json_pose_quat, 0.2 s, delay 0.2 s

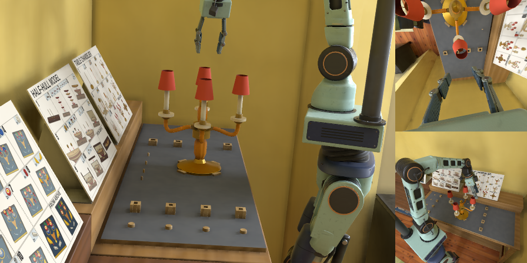R 470 -137 1208, 15 -31 -94, 90 43 0, 62. Base. Camera 8 1759 1418, 24 -94 -26, -96 -26 6
{"arm": {"position": [0.470, -0.137, 1.208], "rotation": [0.150, 0.524, 0.833, -0.093], "gripper": 0.062}, "base": [0.000, 0.000, 0.000]}

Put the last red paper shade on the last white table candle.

{"arm": {"position": [0.467, -0.211, 1.240], "rotation": [0.095, 0.529, 0.841, -0.062]}}
